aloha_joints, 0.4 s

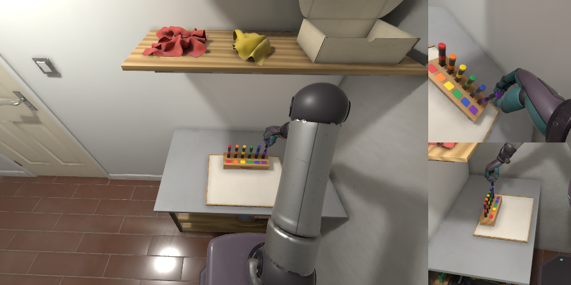R joints 9 43 -13 96 -104 -28 83, 611 -109 195, 0 0 -100, 97 26 1, 9, tips 15 34 124, 24 57 125, 6 58 125, -10 43 56, -22 41 51. Torso joints 786. Base. Camera 21 156 868, 65 2 -76, 3 -100 0
[0.162, 0.743, -0.234, 1.678, -1.820, -0.497, 1.451, 0.09, 0.015, 0.034, 0.124, 0.024, 0.057, 0.125, 0.006, 0.058, 0.125, -0.010, 0.043, 0.056, -0.022, 0.041, 0.051, 0.786, 0.000, 0.000, 0.000]

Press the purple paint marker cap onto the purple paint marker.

[0.144, 0.746, -0.231, 1.692, -1.802, -0.440, 1.414, 0.00, 0.016, 0.046, 0.120, 0.023, 0.051, 0.123, 0.006, 0.052, 0.123, -0.010, 0.043, 0.055, -0.022, 0.042, 0.051, 0.786, 0.000, 0.000, 0.000]
